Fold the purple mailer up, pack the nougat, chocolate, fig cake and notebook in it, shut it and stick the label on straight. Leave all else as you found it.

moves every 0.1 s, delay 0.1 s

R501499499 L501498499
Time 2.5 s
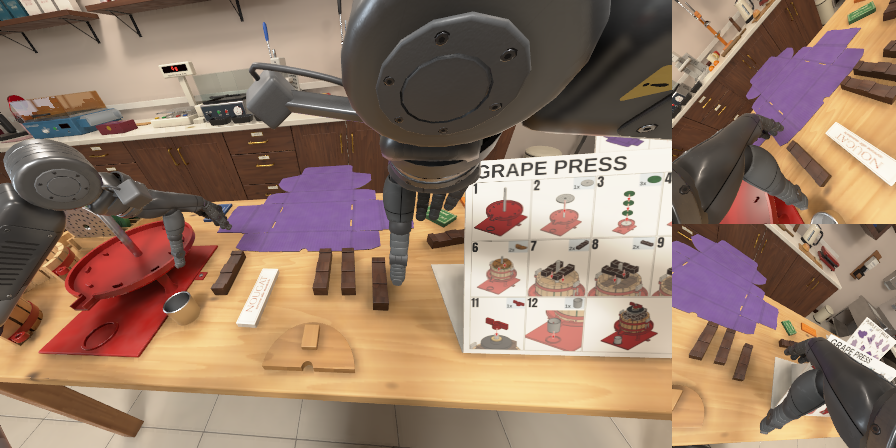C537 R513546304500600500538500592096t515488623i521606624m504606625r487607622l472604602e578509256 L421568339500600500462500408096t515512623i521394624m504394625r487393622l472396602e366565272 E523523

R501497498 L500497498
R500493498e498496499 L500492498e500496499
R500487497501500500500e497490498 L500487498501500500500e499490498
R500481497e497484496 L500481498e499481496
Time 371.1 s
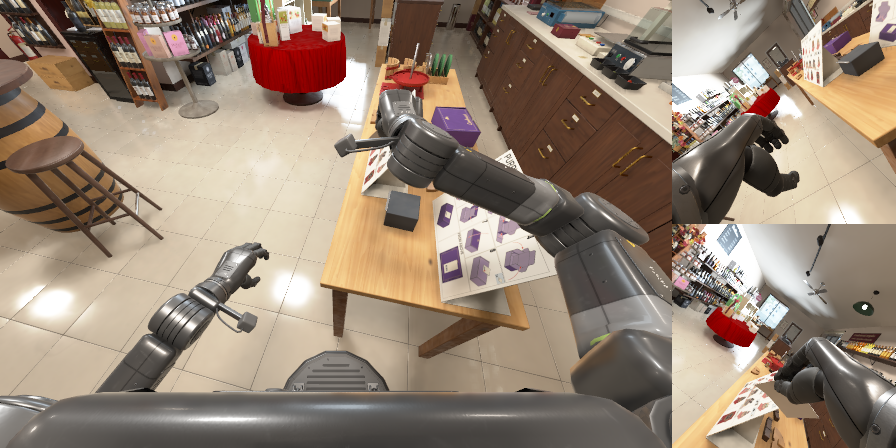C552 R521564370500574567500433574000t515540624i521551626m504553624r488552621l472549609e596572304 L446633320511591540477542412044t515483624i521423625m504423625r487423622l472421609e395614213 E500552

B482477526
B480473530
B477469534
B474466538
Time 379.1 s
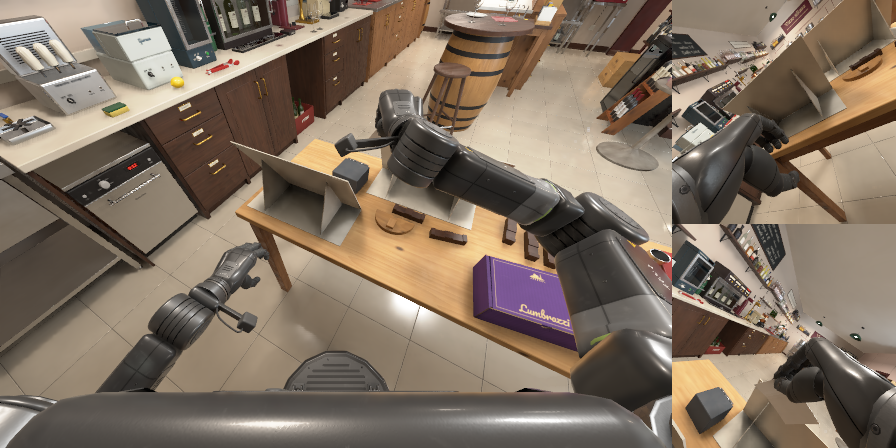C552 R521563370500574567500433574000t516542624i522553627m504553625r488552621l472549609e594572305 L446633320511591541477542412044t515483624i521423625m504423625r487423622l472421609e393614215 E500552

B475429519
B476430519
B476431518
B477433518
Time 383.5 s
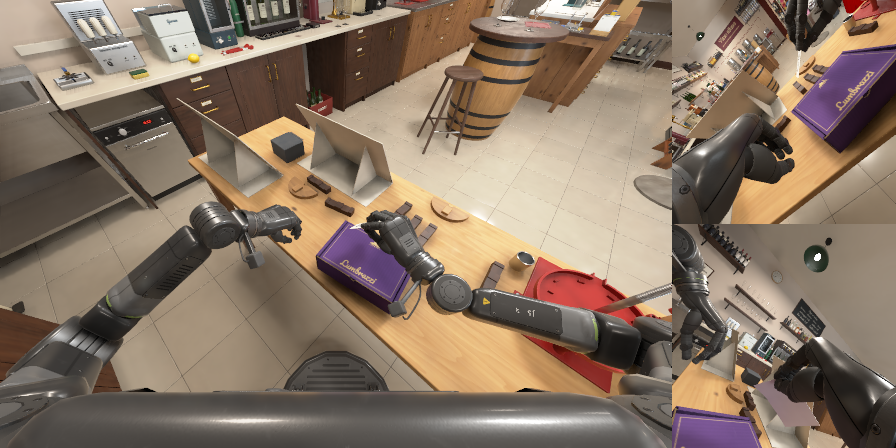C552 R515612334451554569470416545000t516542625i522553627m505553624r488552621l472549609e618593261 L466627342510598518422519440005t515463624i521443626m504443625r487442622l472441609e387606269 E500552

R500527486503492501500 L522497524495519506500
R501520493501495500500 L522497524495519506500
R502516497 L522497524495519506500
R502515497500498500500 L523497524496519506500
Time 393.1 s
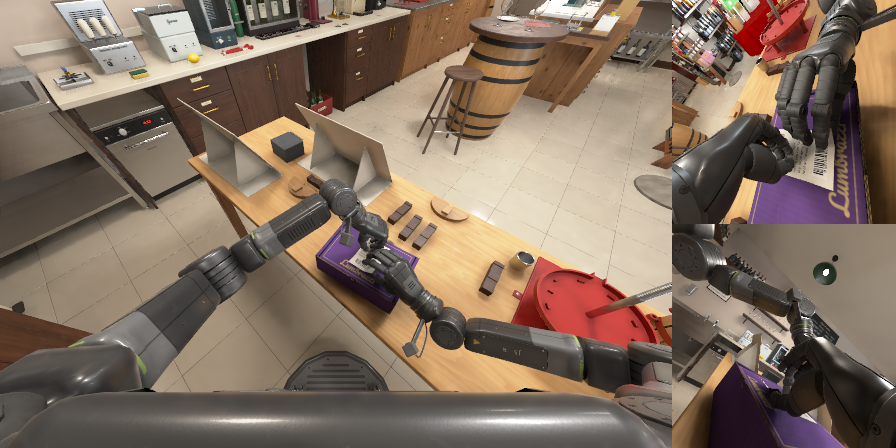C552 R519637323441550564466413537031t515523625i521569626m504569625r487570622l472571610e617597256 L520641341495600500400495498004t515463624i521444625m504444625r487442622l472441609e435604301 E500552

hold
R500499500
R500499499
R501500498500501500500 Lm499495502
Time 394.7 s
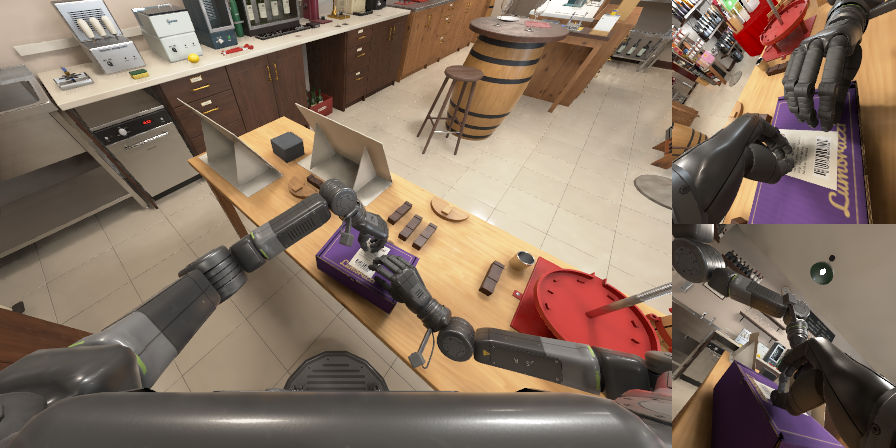C552 R523636318443550566467413538030t515524625i521569626m504569625r487570622l472571610e619594253 L520641341495600500400495498005t515463624i521443625m504443625r487442622l472441609e435604301 E500552

R521488484500508500500 Li501494502m500496502
R522488490500513500500
R521490497500518500500
R520492501500520500500
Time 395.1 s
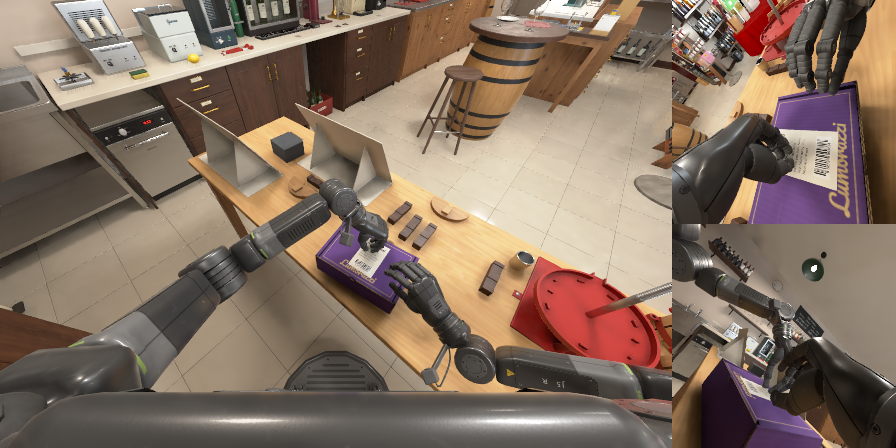C552 R533631312455550574474413543030t515524625i521569626m504569625r487570622l472571610e624587246 L520641341496600500400496498005t515463624i521443626m504443626r487442622l472441609e435604301 E500552

R519492502500521500500
R519492503500521500500 Lm500497501
R518492503500521500500 Li501494501
R517493503500520500500
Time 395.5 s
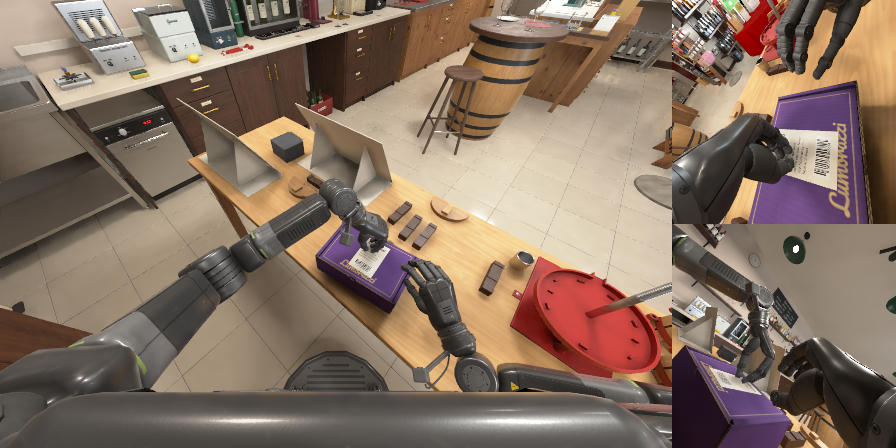C552 R542629313477550584488413548030t515524625i521569626m504569625r487570622l472571610e623590242 L520641341496600501400496498005t515463624i521443626m504442625r487442622l472441609e435604301 E500552

R513495503500515500500 Li501495501
R508496502500510499500
R504498501 Li500495502m500498502
hold
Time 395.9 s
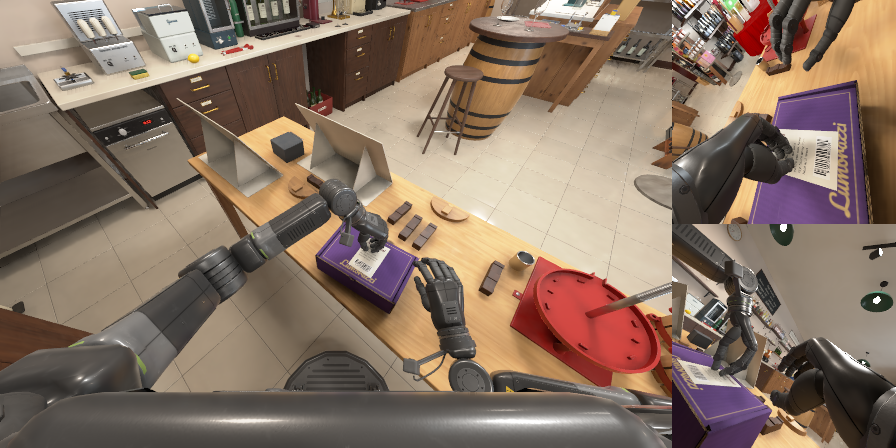C552 R547627314491550586495413550030t515524625i521569626m504569625r487570622l472571610e622593240 L520641341496600501400496498005t515463624i521443625m504443625r487442622l472441609e435604301 E500552

R499500501500500500500
Li500495501
hold
Lm499498501
L497505498
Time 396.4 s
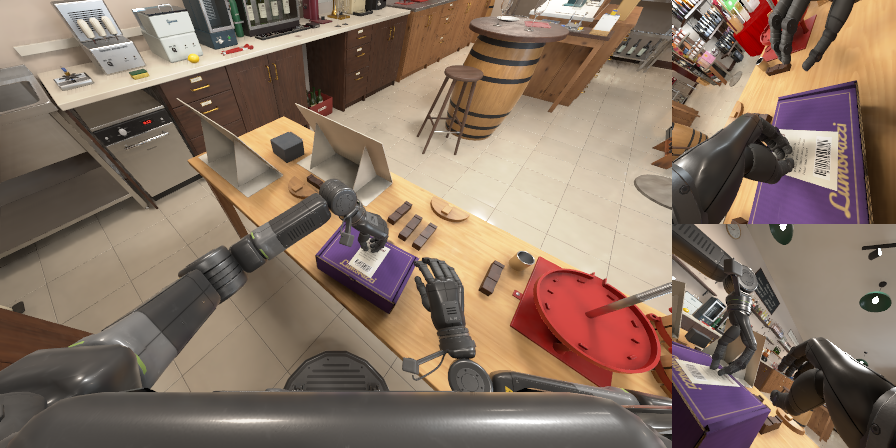C552 R547627314491550586495413550030t515524625i521569626m504569625r487570622l472571610e622593240 L520641341496600501400496498005t515463624i521443625m504443625r487442622l472441609e435604301 E500552

L494505493i500496501
L491506486i501496502
R499499500 L487506479m500499501
L485506475i501498501
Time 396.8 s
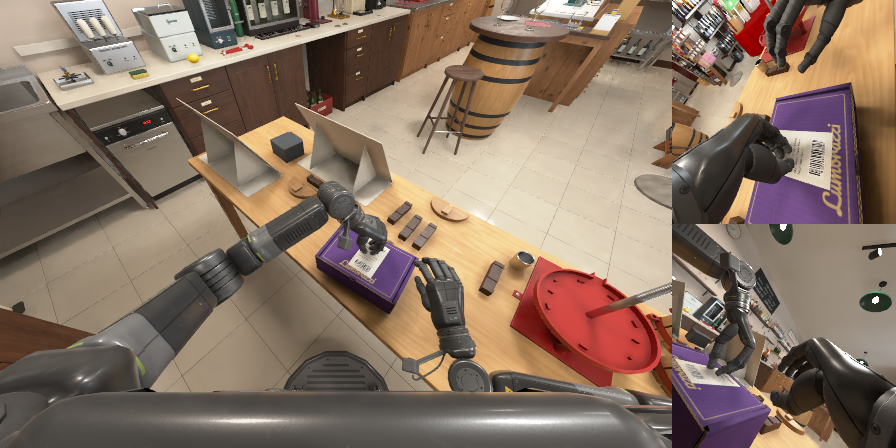C552 R547627314491550586495413550030t515524625i521569626m504569625r487570622l472571610e622593240 L519641338496600501400496498006t515463624i521441626m503442626r487442622l472441609e433605300 E500552

L484507473i501499500
L486507473m501500500
L493506476i500500501m501500500
L503505481i500499500
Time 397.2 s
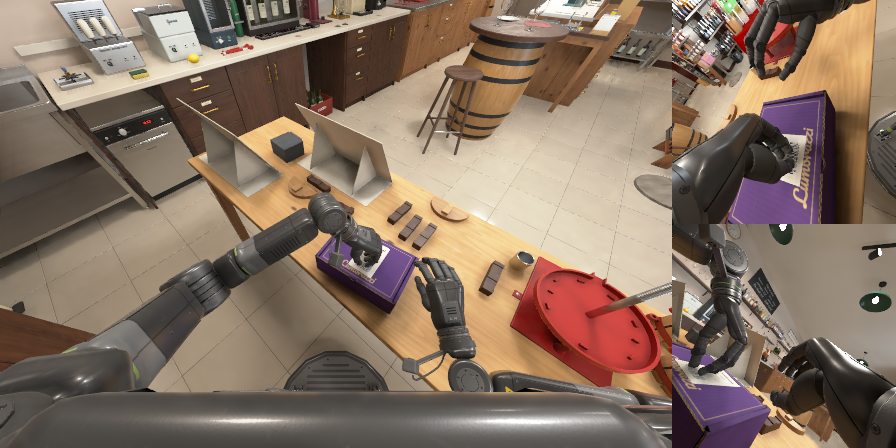C552 R547627314491550586495413550030t515524625i521569626m504569625r487570622l472571610e622593240 L514642327496600501400496498004t515463624i521444625m504443625r487442622l472441609e425609295 E500552

L511505491i500498501
L515504503
L516503514i501494502
L515503521i501492502
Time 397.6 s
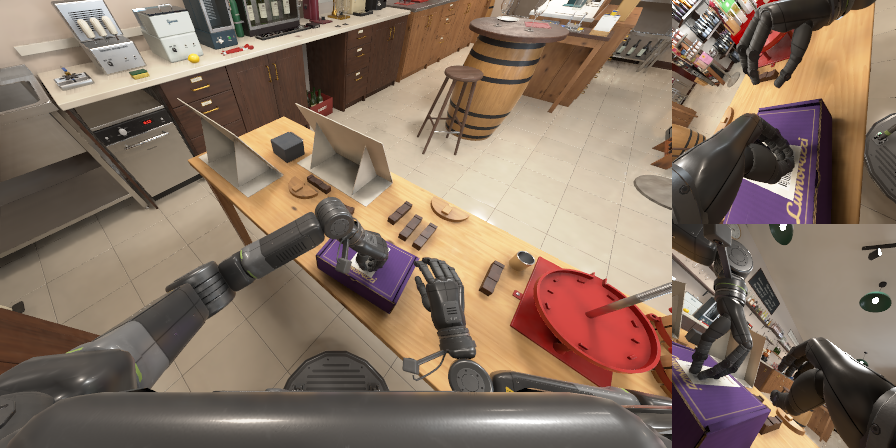C552 R547627314491550586495413550030t515524625i521569626m504569625r487570622l472571610e622593241 L520642327495600500400495498002t515463624i521448624m505445624r487442622l472441609e431609297 E500552

L509503523m499496502
L502503522i500491502
L490504518m499495502
L479504515i500492502
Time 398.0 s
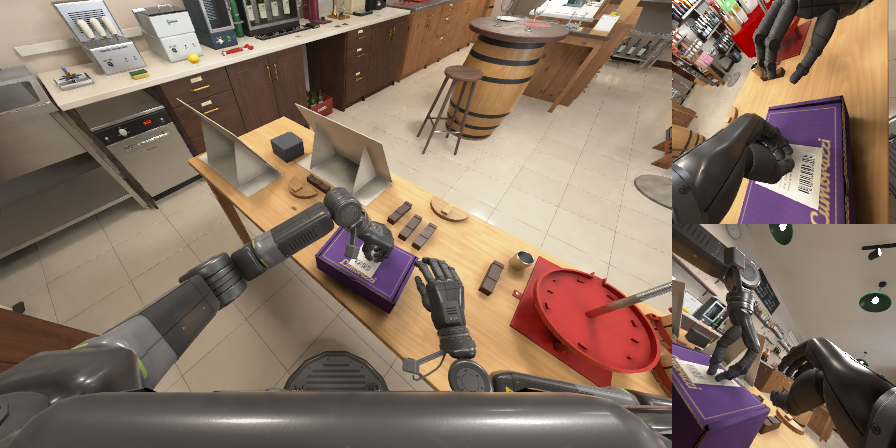C552 R547627314491550586495413550030t515524625i521569626m504569625r487570622l472571610e622593241 L522641335495600500400495499005t515463624i521443625m504444625r487442622l472441609e434606299 E500552

L472505512i500495502
L471506507
L473507496i499503500m500502500
L476508486i499507499m501503499
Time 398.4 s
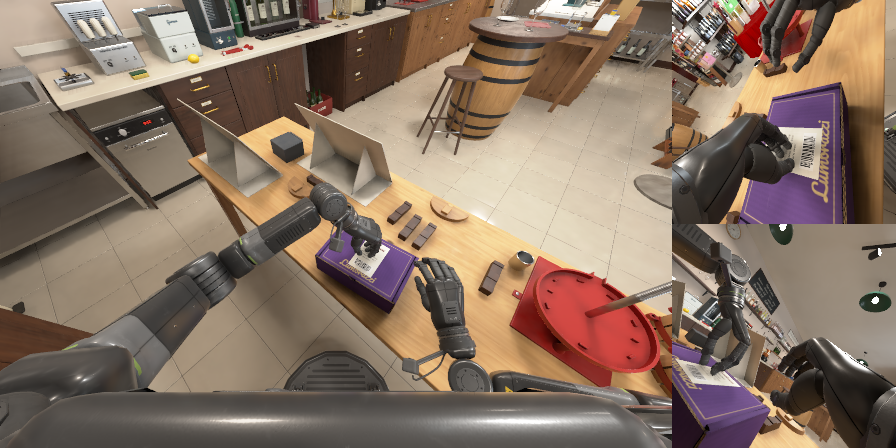C552 R547627314491550586495413550030t515524625i521569626m504569625r487570622l472571610e622593241 L514641337497600500400497499011t515463624i522433628m503440626r487442622l472441609e429606299 E500552

L481508480i499509498
L487507478i500509498
L498507481i500507498
L507505485i501504499
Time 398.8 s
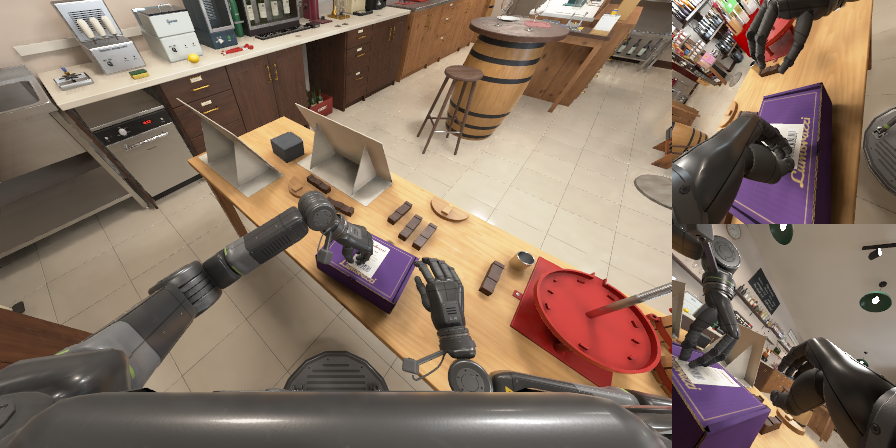C552 R547627314491550586495413550030t515524625i521569626m504569625r487570622l472571610e622593240 L509642330496600501400496498004t515463624i520444626m504443625r487442622l472441609e422608295 E500552

L508504491
Li501497500
Li500496501m499497502
Li500495501m499496502
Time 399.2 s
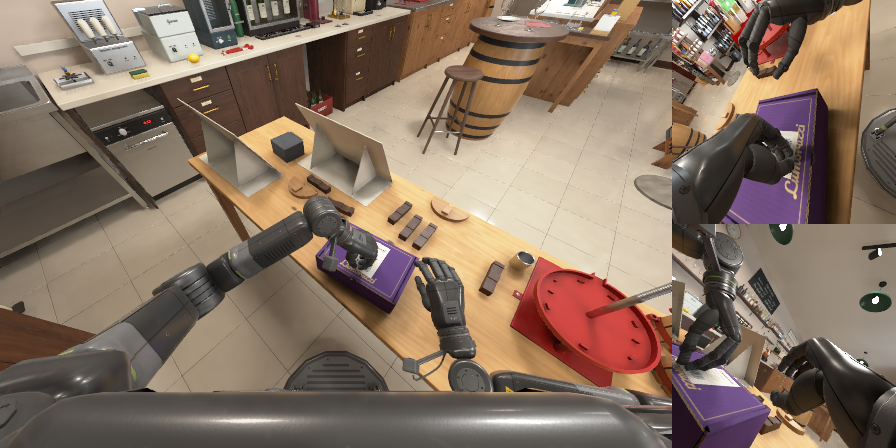C552 R547627314491550586495413550030t515524625i521569626m504569625r487570622l472571610e622593240 L512642327495600501400495498002t514464624i521447624m504446624r487442622l472441609e423609294 E500552

Lt501498500
Rt500495500i500505500m500505500r500505500l500505500 L499500499t501505500i500488502m499489502r500495500l500494500
Rt500490500i500510500m500510500r500510500l500511500 L499494499t502512499i500481501m500485501r500491499l501491500
Rt500485500i500515500m500515500r500513500l500515500 L497485500t501517499i500474500m500479500r501490499l500489500
Rt500486500i500514500m500514500r500514500l501511500 L493475503t500518500i500478499m501478499r500487500l499484500
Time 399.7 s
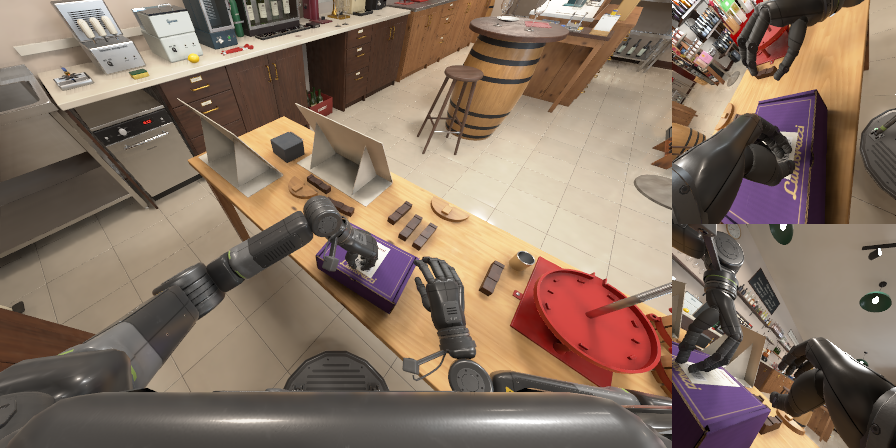C552 R547627314491550586495413550044t515518625i521577626m504577625r487577622l472580610e622592240 L512641326495600500400495498023t516471624i521433625m504434625r487436621l473434609e423608295 E500552

L482471507t499517501i500485500m500483500r500484501l499481500
Rl500503499 L467473512t500515501i500491501m500488501r500481500l500482499
L455478517t500509500
L449481519
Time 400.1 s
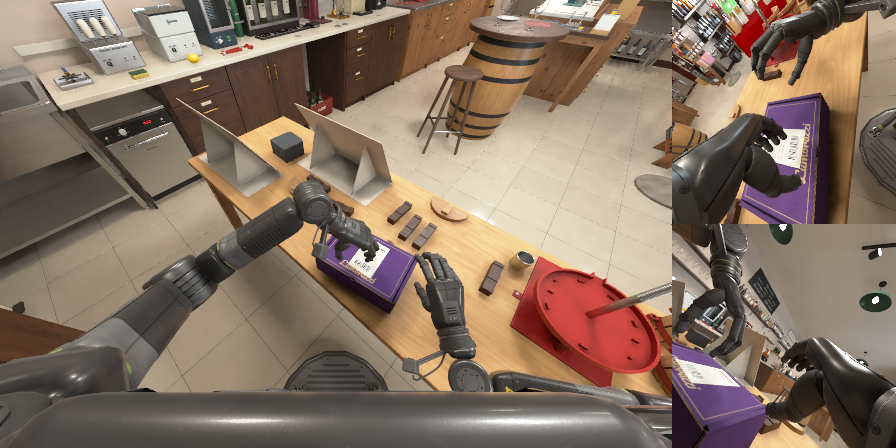C552 R547627314491550586495413550067t515506625i521588626m504588625r487589622l473588610e622593240 L503630330495600500400495498064t515492625i521412625m504413625r488416622l472411609e415603296 E500552

L449483520
L454485518
L465489513
L480493507
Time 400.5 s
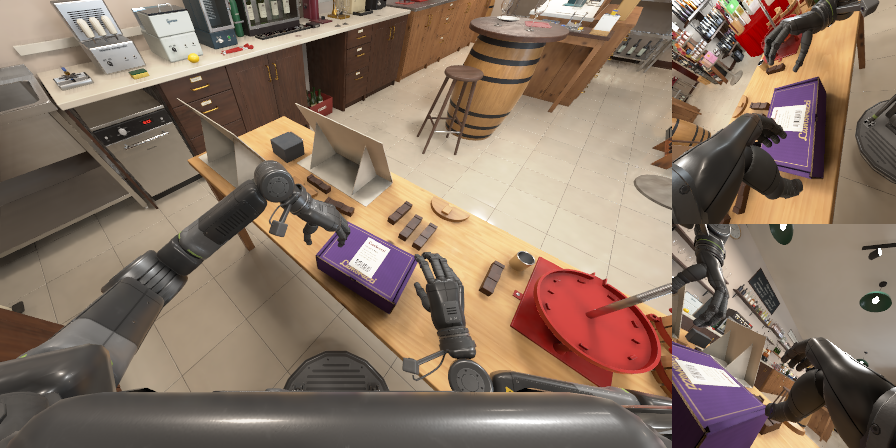C552 R547627314491550586495413550067t515506625i521588626m504588625r487589622l473587610e622592240 L484624337495600500400495498067t515494624i521411626m504412626r488412621l472409609e404598295 E500552

L491497504
hold
hold
L500499499
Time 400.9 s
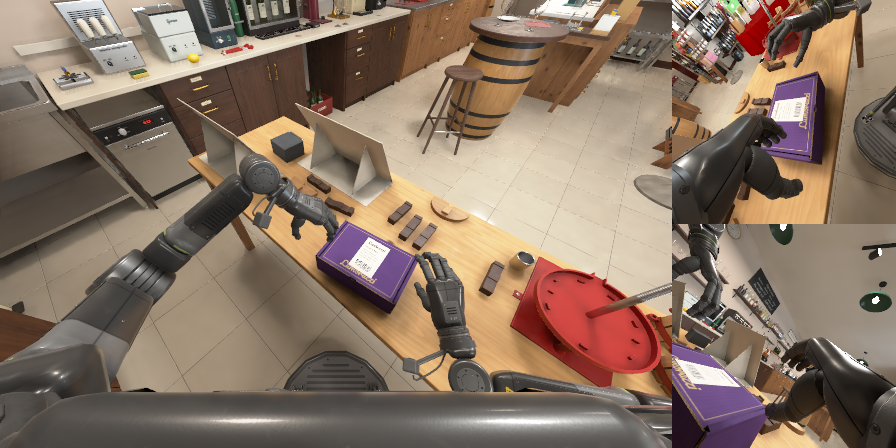C552 R547627314491550586495413550067t515506625i521588626m504588625r487589622l473587610e622592240 L480623339495600500400495498067t515494624i521411626m504412626r488412621l472409609e403598295 E500552

hold
R500498500t500496500i500504500m500504500r500504500l500507498 L499499500t500503500i500498500m500497500r500497500l500498499
R504494501t500490500i500509500m500510500r500509500l500510496 L496498502t500509500i500492500m500492500r500491500l500493497
R510488502t500486499i500511500m500514500r500514500l499513494 L493496505t500514500i500487500m500487500r500489500l500490495
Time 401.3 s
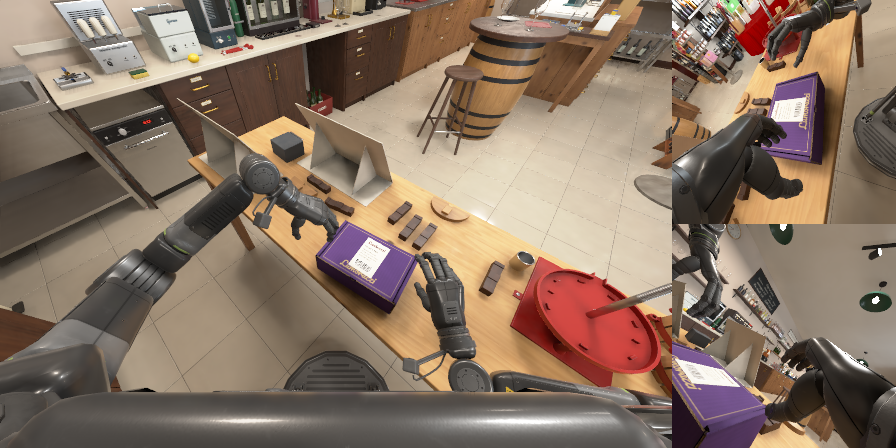C552 R547627314491550586495413550069t515505625i521589626m504589625r487590622l473588609e622592240 L481623339495600500400495498069t515495624i521411626m504411626r488411621l472409608e403598295 E500552

R519480503t500489499i500511499m500511500 L488492508t500512499i500488499m500488499r500488500l500492496
R525473504l499509496 L484490510l500495497
R528471505r500502500 L483490511m500497500
R525473504 L485491510
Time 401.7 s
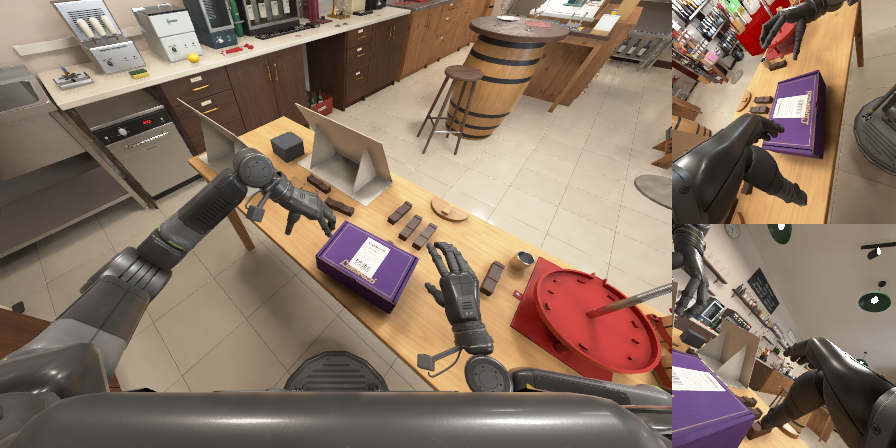C552 R556619315491550586495414550096t515490624i521603625m503603626r487603622l473600605e629578240 L476620342495600500400495498096t515509624i521399626m504397625r488396621l472398603e401595295 E500552

R517481503 L490494507
R509489502 L494496503
R503496501
hold
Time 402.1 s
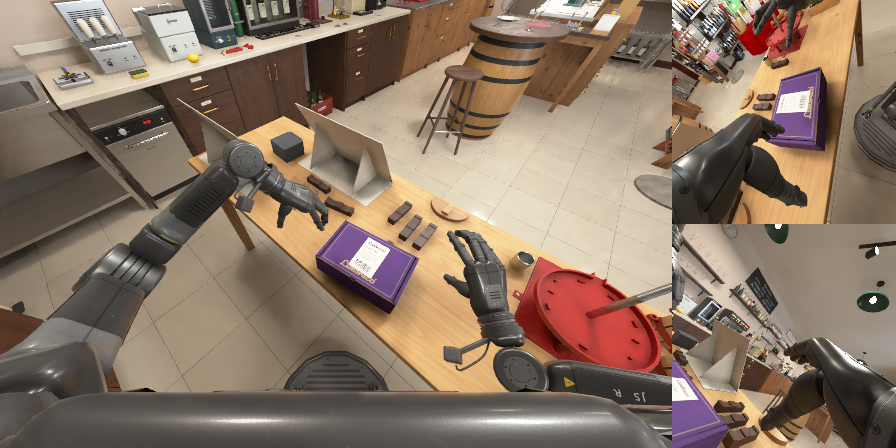C552 R562612316491550586495414550096t515490624i521604625m503603626r487604622l472602603e631569240 L473618344495600500400495498096t515510624i521399626m504396626r488396621l472398603e400594296 E500552

hold
L499500500
hold
hold
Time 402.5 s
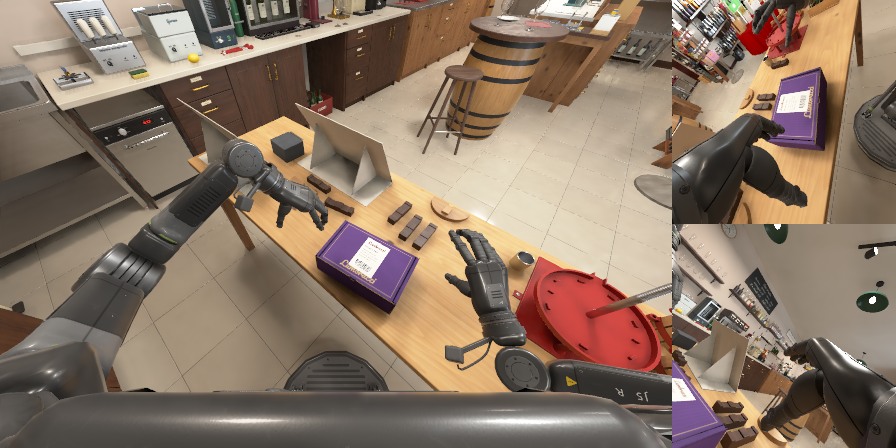C552 R562612317491550586495413550096t515490624i521604625m503603626r487604622l472602603e631569240 L472618344495600500400495498096t515510624i521399626m504396626r488396621l472398603e400594296 E500552

hold
L499500500
hold
hold
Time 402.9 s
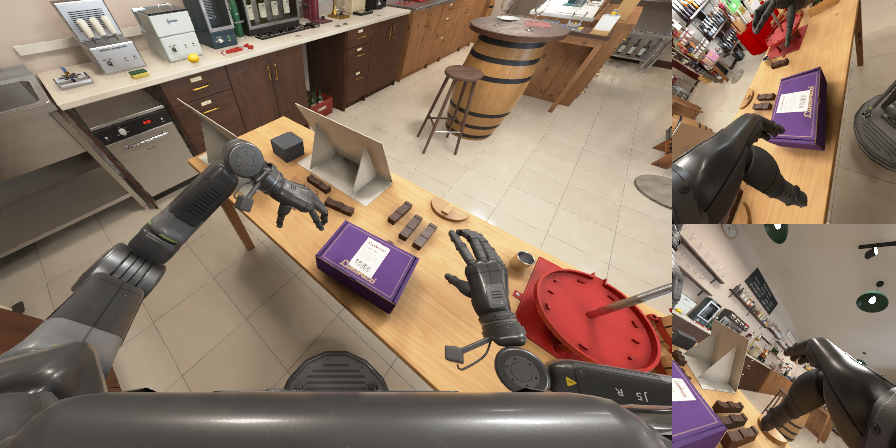C552 R562612317491550586495413550096t515490624i521604625m503603626r487604622l472602603e631569240 L472618344495600500400495498096t515510624i521399626m504396626r488396621l472398603e400594296 E500552

hold
hold
hold
hold
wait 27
done
